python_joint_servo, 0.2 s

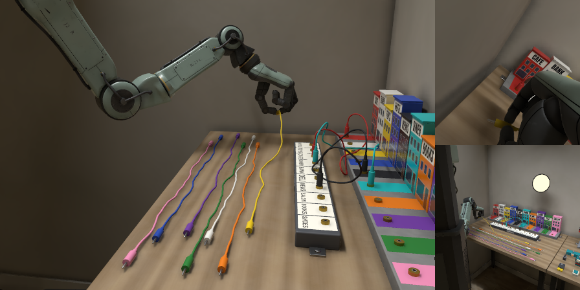R joints 3 24 96 -20 -81 30, 732 -82 81, 12 -2 -99, 81 -57 11, 0, tips 23 42 128, 25 66 131, 8 54 76, -13 51 68. Torso joints 541. Base. Camera 12 -1022 330, 46 84 -28, 88 -48 -1
arm.servo_j([0.044, 0.414, 1.676, -0.348, -1.408, 0.517])
arm.gripper.move(0.000)
arm.move_thumb(0.023, 0.042, 0.128)
arm.move_index(0.025, 0.066, 0.131)
arm.move_middle(0.008, 0.054, 0.076)
arm.move_ring(-0.013, 0.051, 0.068)
torso.move(0.541)
base.move(0.000, 0.000, 0.000)

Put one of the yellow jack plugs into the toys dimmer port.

arm.servo_j([0.039, 0.444, 1.681, -0.476, -1.471, 0.353])
arm.gripper.move(0.001)
arm.move_thumb(0.024, 0.050, 0.124)
arm.move_index(0.026, 0.058, 0.127)
